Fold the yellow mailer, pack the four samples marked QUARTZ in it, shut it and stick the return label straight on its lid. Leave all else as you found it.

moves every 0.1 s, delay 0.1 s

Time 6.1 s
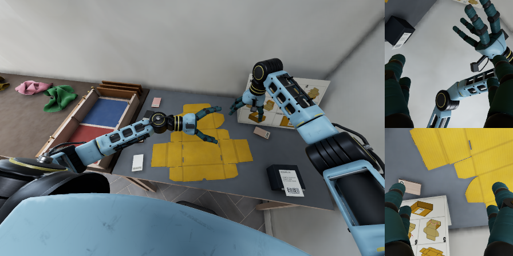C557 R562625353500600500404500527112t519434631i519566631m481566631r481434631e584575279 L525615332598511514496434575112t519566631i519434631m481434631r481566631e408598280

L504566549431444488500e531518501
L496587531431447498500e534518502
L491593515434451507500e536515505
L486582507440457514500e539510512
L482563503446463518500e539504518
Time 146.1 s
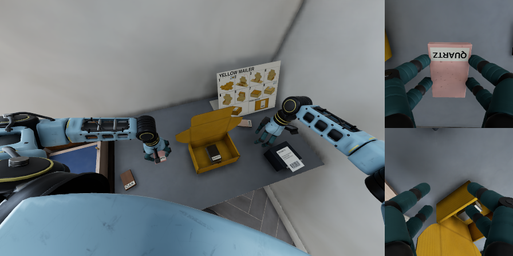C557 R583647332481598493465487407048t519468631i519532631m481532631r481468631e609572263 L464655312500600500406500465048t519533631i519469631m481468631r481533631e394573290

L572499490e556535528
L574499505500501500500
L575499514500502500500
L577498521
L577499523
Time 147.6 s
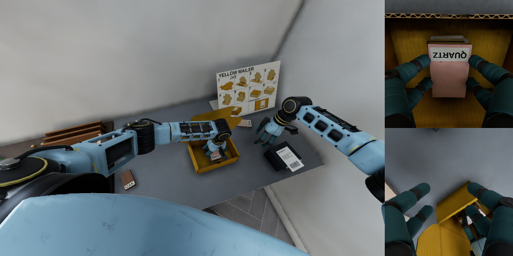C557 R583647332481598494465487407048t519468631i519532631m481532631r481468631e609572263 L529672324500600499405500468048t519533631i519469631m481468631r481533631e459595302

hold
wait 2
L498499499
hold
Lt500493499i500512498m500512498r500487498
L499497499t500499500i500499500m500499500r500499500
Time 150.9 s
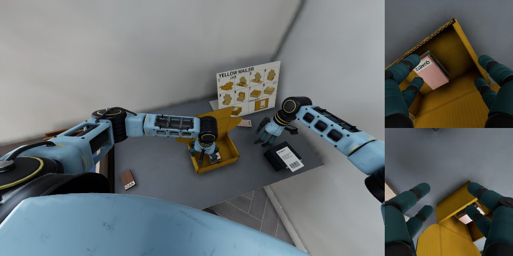C557 R583647332481598493465487407048t519468631i519532631m481532631r481468631e609572263 L514654314500600500404500527076t519547631i519454631m481454631r481546631e438588308

B501484522
B503473538
L503500499 B504463551
B505455562
B506449569
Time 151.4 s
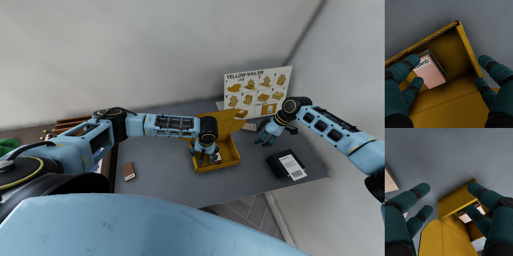C557 R584647332481598493465487407048t519468631i519532631m481532631r481468631e609572261 L515654314500600500404500527076t519547631i519454631m481454631r481546631e439588310

B506447573
B506448572
B506451568
B505457560
B504465549
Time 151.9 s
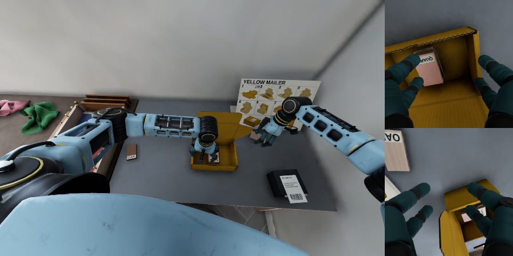C557 R583647332481598494465487407048t519468631i519532631m481532631r481468631e607572261 L514654314499600500404499527076t519547631i519454631m481454631r481546631e438588311

B502475534
B501486519
hold
hold
hold
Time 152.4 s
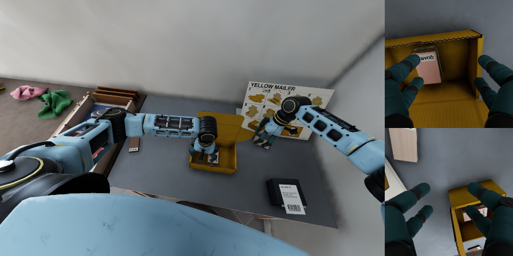C557 R583647332481598493465487407048t519468631i519532631m481532631r481468631e608572263 L514654314500600500404500527076t519547631i519454631m481454631r481546631e438588308

hold
hold
R501486479504498501500t500505500i500495500m500495500r500506500 L487493503501512498500t500493500i500506500m500505500r500495500
R499472459507496502500 L472486508503525497500t500487500i500512500m500511500r500489500
R496461446510494502500t500505500i500495500m500495500 L461480511504534495500t500487500i500512500m500511500r500489500
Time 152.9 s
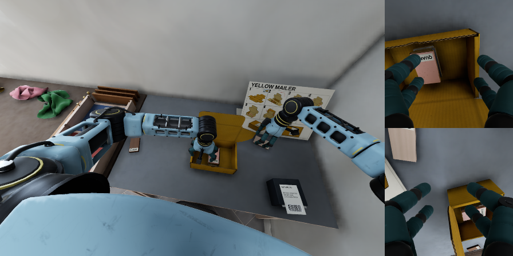C557 R583645329480598495466489406045t519470631i519531631m481531631r481470632e610572261 L512653314501600501406500533071t519543631i519456631m481456631r481545631e437588308

R493459448510494502500t500502500 L458478511504536495500t500488500i500512500m500511500r500489500
R491467476508495502500t500507499i500490498m500490498r500510498 L458478512504537495500t500490500i500512500m500512500r500488500
R490478507505496502500t500503499i500495499m500496499r500506499 L458479514504537495500t500495500i500505500m500510500r500489500
R493490532t500508498i500488497m500488497r500512497 L459480516504537495500t500496500i500505500m500505500r500495500
R496497540t500498501i500503501m500503501r500496501 L459480516504537495500i500503499m500503499r500498499
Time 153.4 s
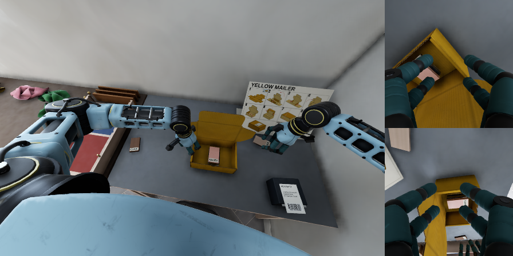C557 R581631321478597506474500404027t519477630i519521630m481522630r481480630e621566247 L493643321511599505441503581040t519527631i519471631m481472631r481527632e412575307

R494504535t500497501 L459480514504537496500t500493499i500511498m500509498r500491498
R491508525r500493501 L460479512504537496500t500497500i500505499m500506499r500494499
R491507513 L468479514503537495500t500492498i500512497m500513497r500486497
R495504504501500500500 L479479519502536495500t500503501i500497501m500497501r500503501
Rr500499500 L495483527501531495500i500495501
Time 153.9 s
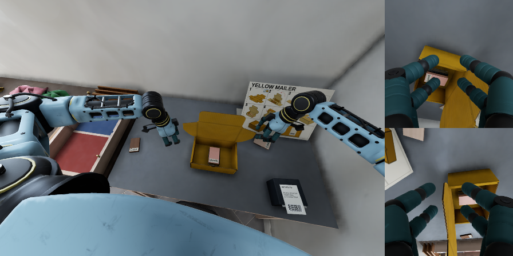C557 R578633331477597506474500403034t519475631i519525631m481525631r481475631e616568255 L479635326520598502487501599023t519520630i519481629m481481630r481518630e399566299

L507488534501525496500t500505501
R501500500 L513493540500515498500
L513498541
L514504533501502500500e525504519
Re500497502 L515508523
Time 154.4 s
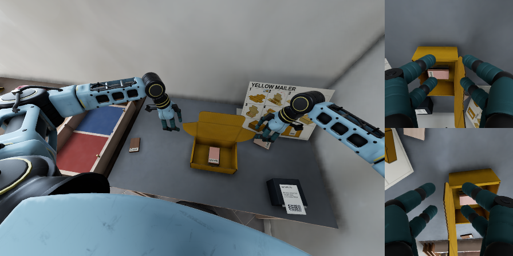C557 R578634331477597506474500403034t519475631i519525631m481525631r481475631e616569255 L481631342523597495515501599034t519525631i519475631m481475631r481525631e403566303

L512508511
L507504504
hold
hold
hold
R495503500t500505500i500495500m500495500r500505500 L505503497t500495500i500504500m500505500r500495500
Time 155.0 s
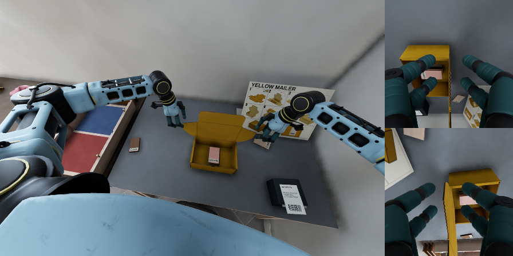C557 R578634331477597507474500403034t519475631i519525631m481525631r481475631e616568256 L485634346523597497515500599035t519525631i519475631m481475631r481525631e409567307

R490507501 L510507497500499500500
R486510502t500505500i500495500m500495500 L513510496500498500500t500495500i500504500m500505500r500495500
R485511503t500505500i500494500m500495500r500505500 L514511497t500495500i500504500m500505500r500495500
R485511503t500505500i500495500m500495500r500505500 L514511496500498500500t500495500i500504500m500505500r500495500
R485510503t500505500i500495500m500495500 L514511495500498500500t500495500i500504500m500505500r500495500
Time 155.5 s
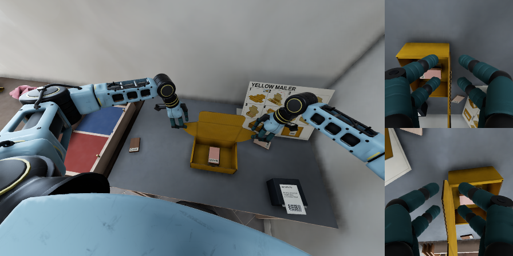C557 R574637332477597506474500403021t519481631i519519631m481519631r481481631e614570258 L490637346523597497513500599023t519519631i519479631m481481631r481519631e413569309

R485510503t500505500i500495500m500495500r500505500 L514511495500497500500t500495500i500504500m500505500r500495500
R486510502t500505500i500495500m500495500r500505500 L514510496t500495500i500504500m500505500r500495500
R489507501t500499500i500495500m500495500 L510506497t500495500i500504500m500505500r500495500
Ri500495500m500495500r500505500 L505503498t500495500i500504500m500505500r500495500
Ri500495500m500495500r500505500 Lt500495500i500504500m500505500r500495500
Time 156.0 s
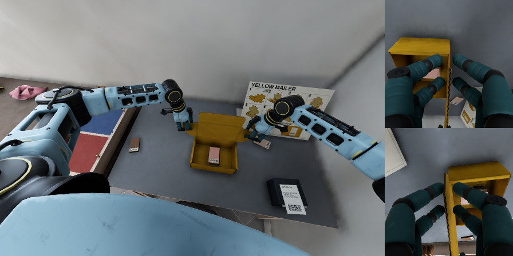C557 R568641333477597506474500403009t519487631i519512631m481513631r481487631e611572260 L495641344523597497510501599011t519512631i519484631m481487631r481513631e416571310

Ri500495500m500495500r500505500 Lt500495500i500504500m500505500r500495500
Ri500495500m500495500r500505500 Lt500497500i500501500m500505500r500495500
Rt500501500i500499500m500499500r500501500 Lt500496498i500505498m500507497r500494497
Rt500506498i500492496m500492496r500509496 Lt500489494i500516493m500518490r500484491
Rt500513495i500483490m500482490r500519490 Lt500483489i500525485m500528481r500474483
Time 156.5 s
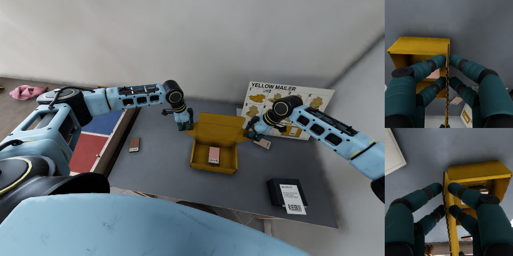C557 R568641333477597506474500403005t519484631i519506631m481508631r481491632e611572261 L495642344523597497510500599000t519506631i519490630m481491632r481507631e417572310

Rt500519491i500474482m500473482r500528482 Lt500482489i500526484m500531479r500473481
Rt500517491i500476483m500472481r500529481 Lm500530480r500473482
Li500524485
R500498498m500473482 L499498499
R500498498 L499497499
hold
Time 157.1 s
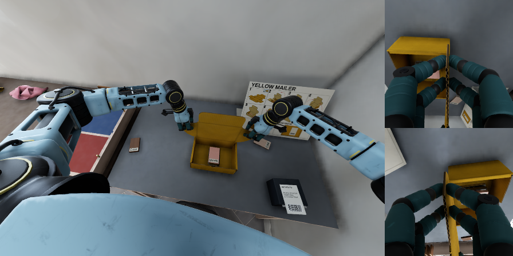C557 R568641333477597506474500403000t519489629i519502629m481505630r481493630e611572260 L495642344523597497510500599000t519505629i519492629m481493631r481505630e416571310

hold
hold
R499499496500507500500 L499498495500490500500
R498499493500515500500 L500499491501480500500
R496499490500521500500 L500499488501472500500
R495499489500523500500 L501498486501470500500
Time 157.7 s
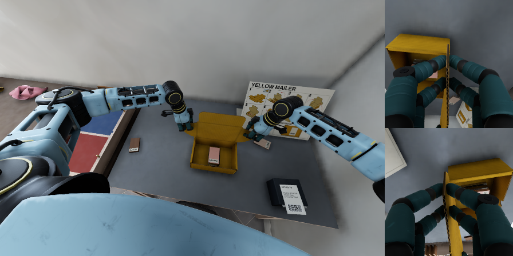C557 R568641332477597508467500405000t519489629i519502629m481505630r481493630e612572259 L495641343524597500501500600000t519505630i519492629m481493631r481505630e415572309

R494499489500525500500 L502499487500469499500
R493499490500527500500 L504499487500470499500
R492499490500529500500e503500495 L505499488500470500500
R491499491500530500500e502500496 L505499488500470500500
R490499491500530500500e501501498 L506499488500469500500
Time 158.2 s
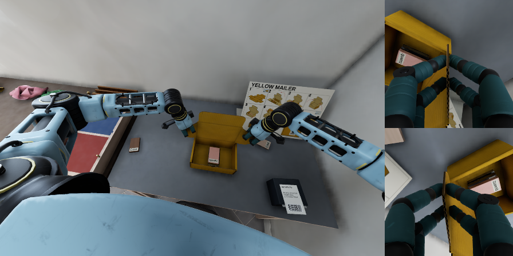C557 R565641328483597517431501427000t519489629i519502629m481506630r481493630e615573255 L497641338521597512454499589000t519505630i519492629m481493631r481505630e414574307

R489500492500530500500 L507499489500469499500
R489500493501530501500 L508499489500470500500
R488499493501530501500 L509499490501470500500t500484491m500530479r500474483
R488499494501530501500 L509499491501470499500e516507504
R488500494502530500500 L510499491502470499500
